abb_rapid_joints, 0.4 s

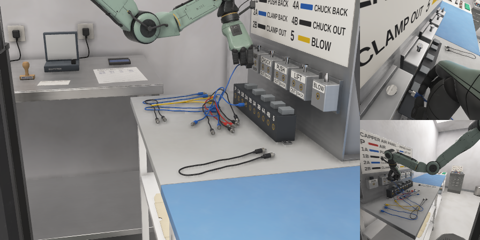R joints -21 40 71 -24 -107 109, 732 176 158, 23 29 -93, 1 -95 -30, 0, tips 24 42 128, 25 67 130, 8 54 75, -14 52 67. Torso joints 744. Base. Camera 219 -1326 477, 17 93 -32, 98 -18 -1
MoveAbsJ [-21.4,40.2,71.4,-23.6,-107.1,109.2], vmax, fine, tool0;
g_MoveTo 0.0;
Set_thumb [23.7,41.7,128.1];
Set_index [25.1,67.4,130.3];
Set_middle [8.4,53.9,75.1];
Set_ring [-13.5,51.7,66.8];
Set_torso [744.3];
Set_base [0.0,0.0,0.0];

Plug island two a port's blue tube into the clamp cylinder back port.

MoveAbsJ [-20.9,41.3,69.8,-23.3,-105.7,107.2], vmax, fine, tool0;
Set_thumb [24.7,49.8,124.0];
Set_index [26.6,58.0,124.7];
Set_middle [8.4,53.8,75.2];
Set_ring [-13.5,51.7,66.9];
